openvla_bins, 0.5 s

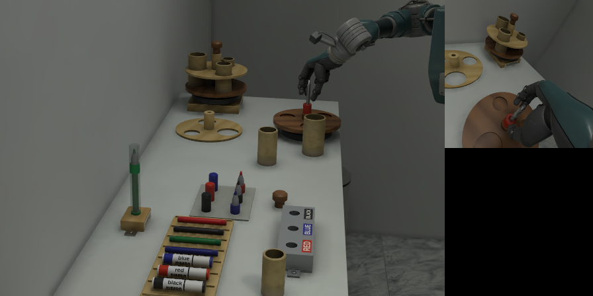R 243 -153 2076, -24 93 29, -38 -36 85, 36, tips 15 21 124, 24 73 125, 6 72 125, -10 41 59, -21 40 54. Base. Camera 723, 2 -93 -36

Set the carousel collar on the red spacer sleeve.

81 85 114 135 96 108 107 128 128 128 128 128 128 128 128 128 128 127 132 127 129 131 128 128 128
